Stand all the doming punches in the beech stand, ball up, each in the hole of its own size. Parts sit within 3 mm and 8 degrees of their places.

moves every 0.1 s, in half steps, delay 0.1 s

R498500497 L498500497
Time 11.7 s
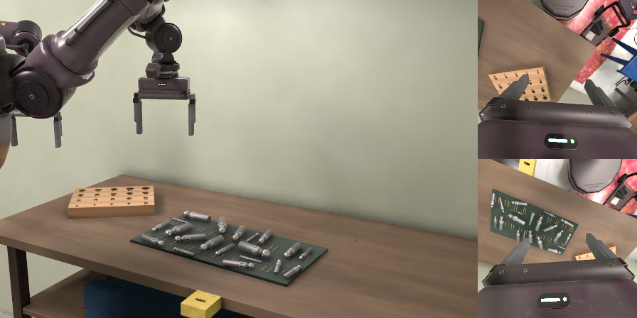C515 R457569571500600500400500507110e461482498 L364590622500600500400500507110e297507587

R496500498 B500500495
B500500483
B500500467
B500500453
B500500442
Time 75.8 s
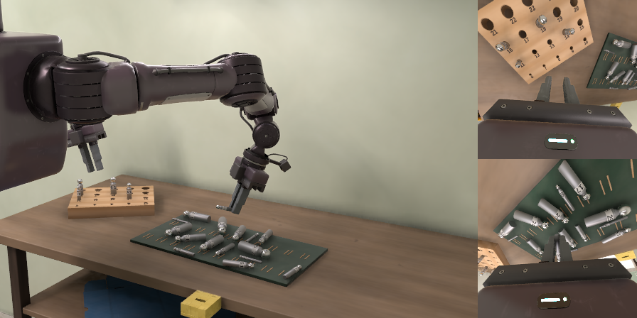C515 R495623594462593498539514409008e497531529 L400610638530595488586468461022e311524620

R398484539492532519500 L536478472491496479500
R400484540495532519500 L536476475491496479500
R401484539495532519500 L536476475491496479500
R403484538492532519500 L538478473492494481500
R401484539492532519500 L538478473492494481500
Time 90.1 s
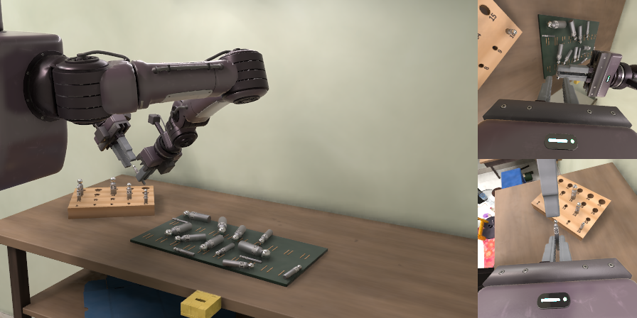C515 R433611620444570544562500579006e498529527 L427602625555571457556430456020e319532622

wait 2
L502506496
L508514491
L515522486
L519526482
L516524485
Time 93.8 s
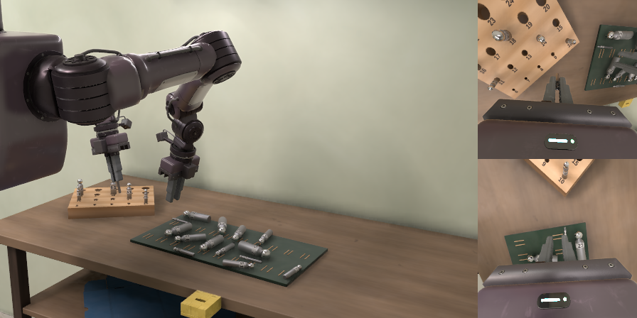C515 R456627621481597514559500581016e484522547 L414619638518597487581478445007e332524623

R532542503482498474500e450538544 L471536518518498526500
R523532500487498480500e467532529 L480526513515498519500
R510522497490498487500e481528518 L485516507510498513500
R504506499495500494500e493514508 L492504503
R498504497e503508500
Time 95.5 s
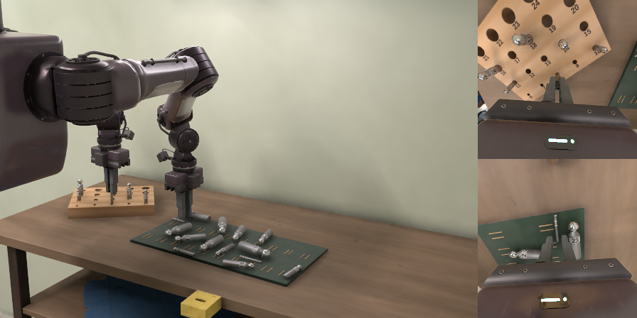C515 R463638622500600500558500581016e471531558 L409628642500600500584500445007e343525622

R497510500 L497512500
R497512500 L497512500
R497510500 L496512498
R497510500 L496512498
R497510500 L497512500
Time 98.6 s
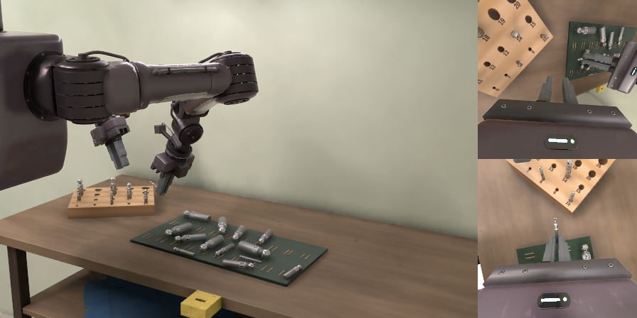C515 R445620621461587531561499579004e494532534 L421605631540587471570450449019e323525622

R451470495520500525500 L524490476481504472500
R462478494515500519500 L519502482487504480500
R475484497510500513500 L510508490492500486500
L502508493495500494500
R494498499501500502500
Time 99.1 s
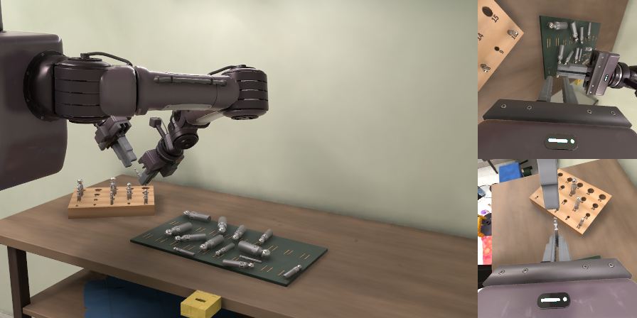C515 R435613620445571543562500579004e499537525 L427602626556571457556430456019e319532622

hold
hold
L502506496
L507512492
L515522486
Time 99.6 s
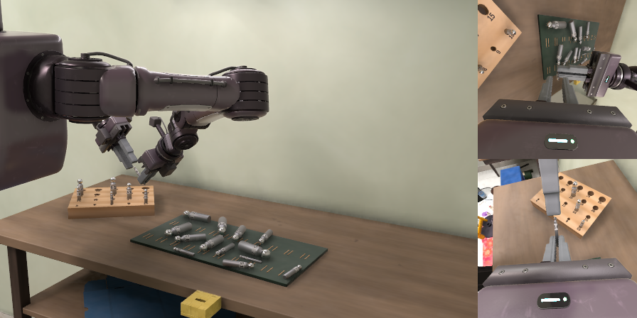C515 R435612620444571544562500579004e499537524 L428603625556571457556429457019e319532622

L519526485
L517522486
L510516490
hold
hold
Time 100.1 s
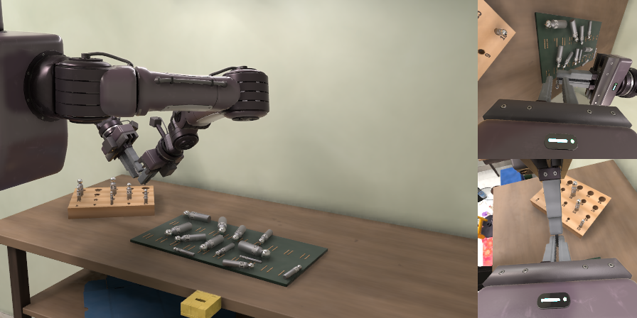C515 R435612620444571544562500579004e499537524 L432608622556571456556429457019e323535623

L497500500
L497502500502500499481
hold
hold
L497500500
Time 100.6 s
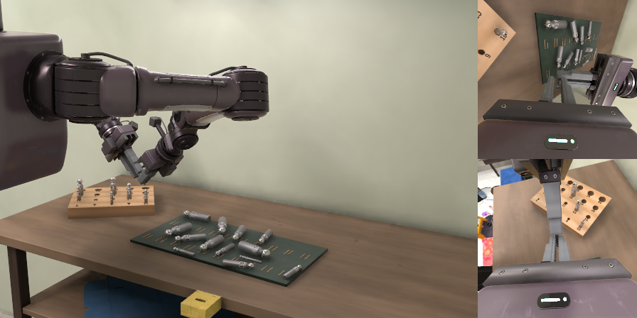C515 R435612620444571544562500579005e499537524 L432608622556571457556429456006e323536623

hold
hold
R497502500500500500511
hold
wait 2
R496500498
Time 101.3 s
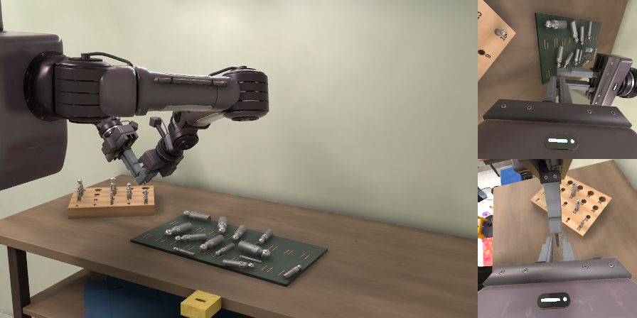C515 R435612620444571544561500579015e499537524 L432608622556571457556429456005e323536623

hold
R500496497 L494498499
R507490492 L490492503
R522488486497506500500 L482486509501500502500
R541488481493512498500 L470484513502498506500
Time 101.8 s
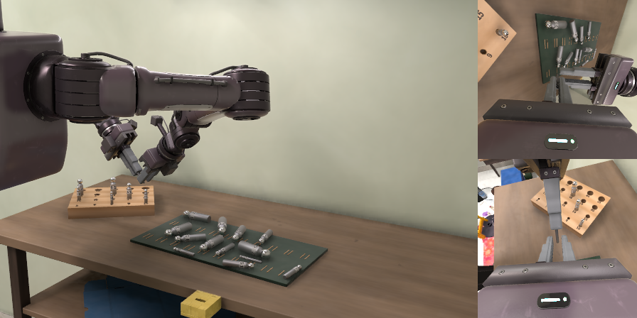C515 R436611619444571544562500578015e500537523 L431607623556571457556430456005e322535623

R558496480489520496515 L460490516506498511500
R568510480484526495500 L452500517511498514500
R574522481481530495500 L447508516514498517500
R576524484481532495500 L445514515514498522500
R575522482481534495500 L447514516514498522500
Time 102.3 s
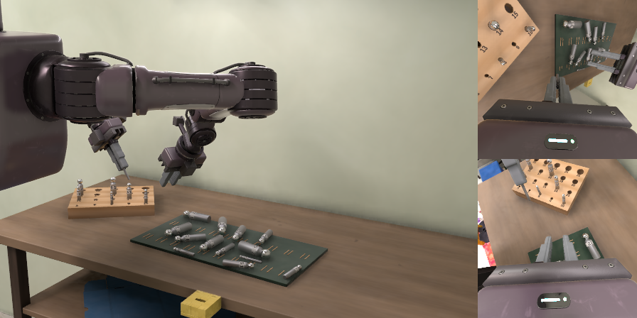C515 R455613613457579545578507562028e503535515 L420606627547581465565441452005e318530622

R575522482481534495500 L445514515514498522500
R576522481481532495500 L445514515516498523500e511474501
R575522479479532493500 L445514515516498523500e516472501
R575522479479532493500e502492496 L445512515514498522500e513474500
R574522481481532495500e503492500 L445512515516498521500
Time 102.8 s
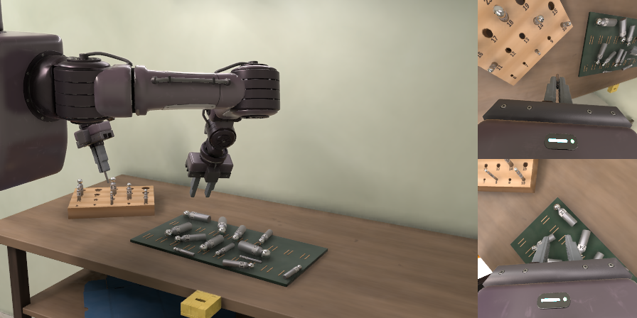C515 R476619608475588540594512532030e504534511 L406610631529593478576464447005e316524621

R574522481482532494500 L447512516516498521500
R574522478479532493500 L444512516514496522500
R576522477479532493500 L445510515514496522500
R574520478481534495500 L445512515514498522500
R574522478481534495500 L451518513513498520500
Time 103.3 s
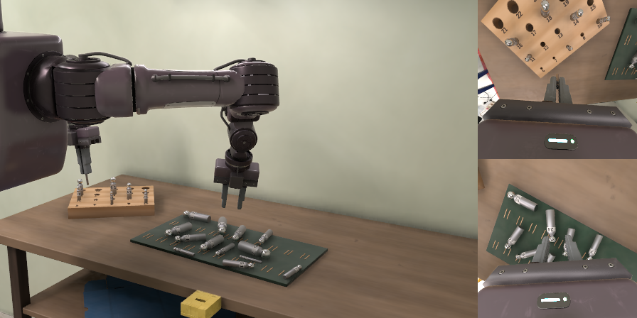C515 R498625602490596528599510500030e503533513 L391613636510599493583488445005e315520620

R571522477481532495500 L462528510511498514500
R567526478481530492500 L475540507507500509500
R558534480482530494500 L485552504
R543536484485526494500 L494548499
R524530489489518496500 L497534500
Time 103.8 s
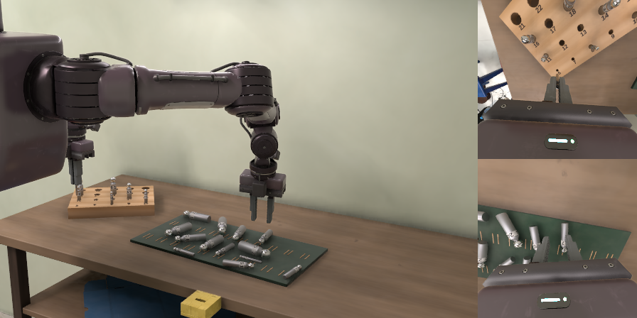C515 R517632597501599512595503468030e501535521 L384623638500600500584500446005e317522621

R508516494493510498500 L497520500
R499506496
hold
hold
hold
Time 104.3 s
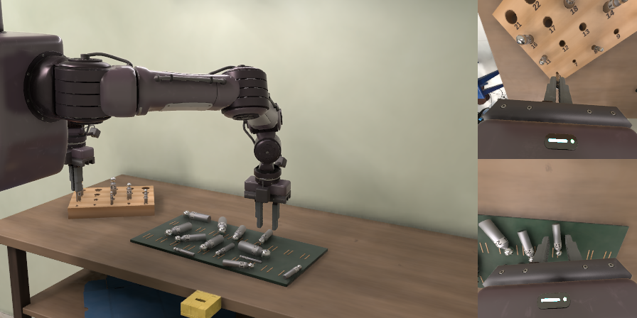C515 R520636596503600507593500462030e499537525 L384626638500600500584500446005e318524621

hold
hold
R496500501
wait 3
L496504498
R496504498 L496508498
R496508498502502499500 L496512498
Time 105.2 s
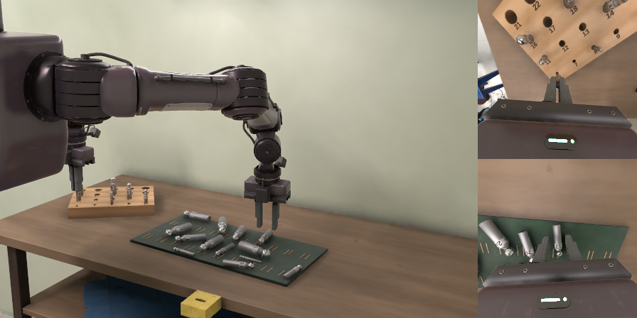C515 R520636596503600507593500463030e499537526 L384626638500600500584500446005e318524621

R496510498 L497514500
R496510498 L497512500
R496510498 L497512500
R496508498 L496512501
R496508498 L497512500
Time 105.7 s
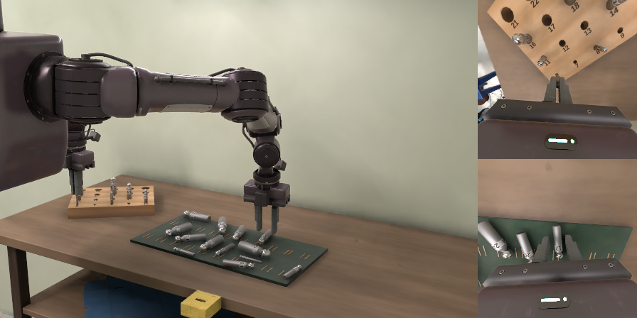C515 R519638596503600508592500462030e499538525 L384629638500600500584500446005e319526622

R496510498 L497514500
R499510498 L497514500
R499508498 L497512500
R496508498 L497512500
R496508498 L497512500
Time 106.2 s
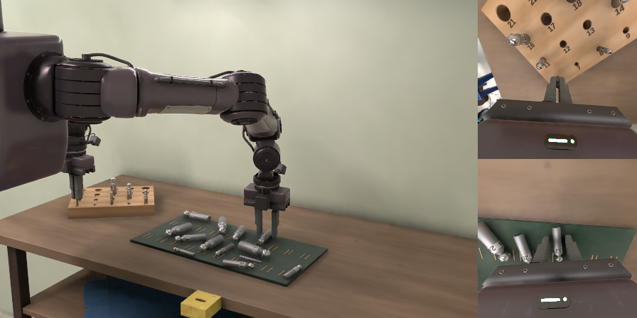C515 R520641596503600508592500462030e498539526 L384632638500600500584500446005e320527622

R496508498 L497512500
R496506498 Le522496503
hold
hold
R496500498500500500470 L497502500500498500510
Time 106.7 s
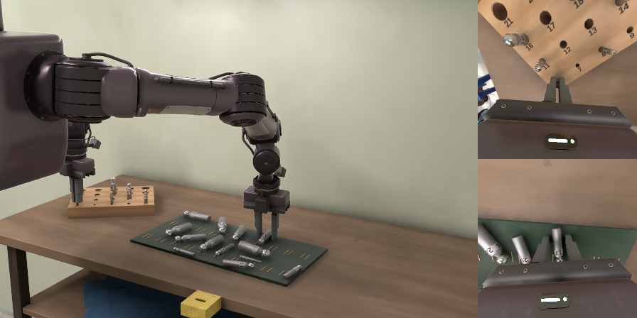C515 R519642596503600508592500462030e498540526 L384634638500600500584500446005e321527622

L497502500500498500508
hold
hold
hold
hold
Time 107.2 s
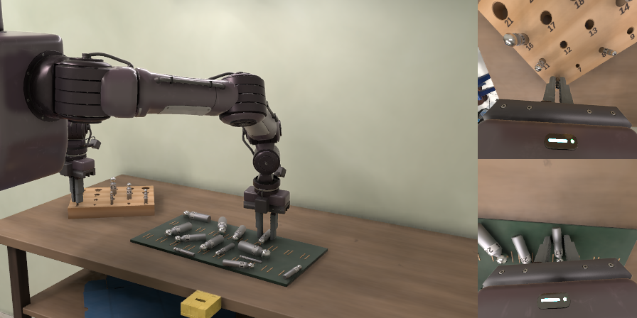C515 R519642596503600508592500462018e498540527 L384634638500600500584500446013e321527622

hold
hold
hold
hold
hold
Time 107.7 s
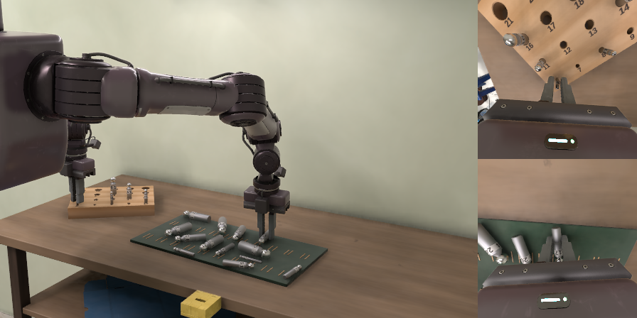C515 R519642596503600508592500462016e498540527 L384634638500600500584500446013e321527622

hold
R496484498 L496490498
R496466498498502501500 L496478498
R487446500496510505500 L497460500
R472436504495518509500 L499446498500500497500
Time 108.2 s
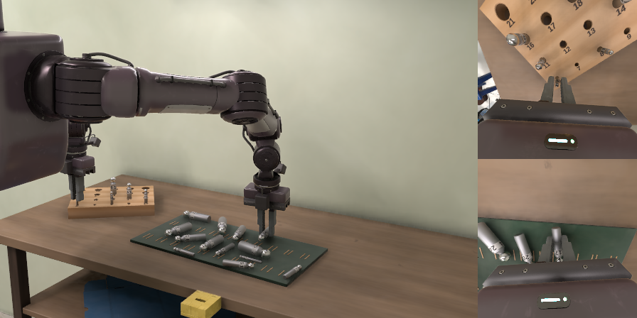C515 R519639596503600507592500461016e498539526 L384632638500600500584500446013e320526622

R446448512491524515500 L505446496498496491500
R419466520489530519500 L509454493495494487517
R406478525489532519500e480494539 L514464492492490483500
R401482526489532519500e478482540 L520470490492488481500
R401482526489532519500e478478540 L521472488493488478500
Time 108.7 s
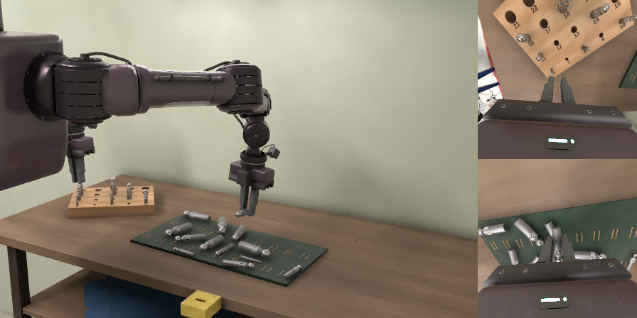C515 R504627600490599501580509440016e496535532 L387619637509600497586491451013e312522620

R403482525489532519500e479488534 L520472487493490478500
R401482526489532519500e479492532 L521470488491490479500
R403482528489532519500e478500527 L521470488491488479500
R403480528489532519500e482510522 L523470490492488476500
R403482528490532520500e485508517 L521472488493488478500
